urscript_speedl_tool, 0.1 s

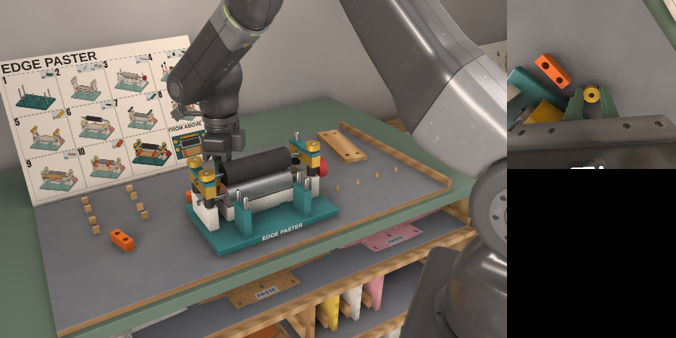R -76 470 819, 0 100 0, 22 0 98, 24. Base. Camera 1319, -2 48 88, 100 4 0

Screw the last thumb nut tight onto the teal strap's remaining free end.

speedl(in_tool([-0.005, 0.000, -0.094, 0.01, -0.01, -0.13]), a=5)
rq_move(255)
set_base([0.000, 0.000, 0.00])
